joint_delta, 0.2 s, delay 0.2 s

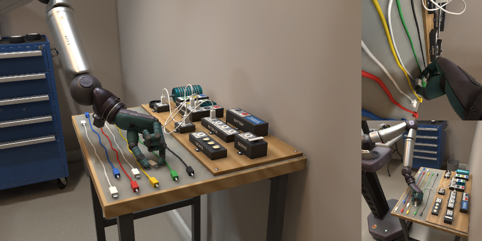R joints -41 80 -45 120 24 -31 -2, 477 -163 832, 0 -73 -68, 100 0 0, 9, tips 14 30 124, 15 64 125, 6 43 72, -10 40 64, -21 39 58. Torso joints 752. Base. Camera 265 -842 1190, 36 87 -34, 92 -39 -2

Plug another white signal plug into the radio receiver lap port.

R501500501500499500500491t503525493i504478492m500500498r500500498l500500499 B500500500
